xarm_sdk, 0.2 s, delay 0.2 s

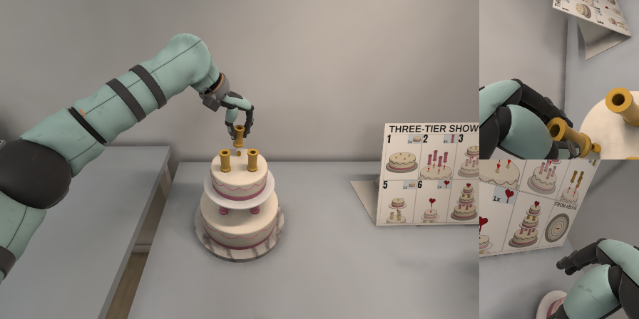R 488 -571 161, 0 -1 -100, 52 -85 1, 81, tips 12 -9 104, 18 83 106, 3 87 105. L 660 -1 286, -1 0 -100, -54 84 1, 14, tips 11 -24 105, 17 -50 106, 3 -51 105. Base. Head 0 25. Camera 211 -1 566, 78 0 -62, 0 -100 0
right.set_servo_cartesian([488.3, -570.7, 161.3, 179.6, 0.1, 31.6])
right.set_gripper_position(850)
right.move_thumb(12.4, -8.9, 103.7)
right.move_index(17.6, 83.5, 106.0)
right.move_middle(3.4, 87.0, 105.3)
left.set_servo_cartesian([659.8, -0.5, 285.9, 179.6, -0.1, -147.5])
left.set_gripper_position(143)
left.move_thumb(11.4, -24.5, 105.0)
left.move_index(17.2, -50.0, 106.2)
left.move_middle(3.2, -51.2, 105.0)
base.move(0.0, 0.0, 0.0)
head.move(0.1, 25.0)

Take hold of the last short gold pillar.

right.set_servo_cartesian([443.0, -659.1, 136.1, 179.7, 0.2, 22.3])
right.move_thumb(12.5, -8.4, 103.8)
right.move_index(17.7, 87.0, 104.5)
right.move_middle(3.4, 87.2, 105.3)
left.set_servo_cartesian([659.9, -0.6, 285.8, 179.6, -0.1, -147.4])
left.set_gripper_position(3)
left.move_thumb(13.8, -41.5, 99.9)
left.move_index(16.7, -37.7, 101.8)
left.move_middle(3.5, -47.2, 103.2)
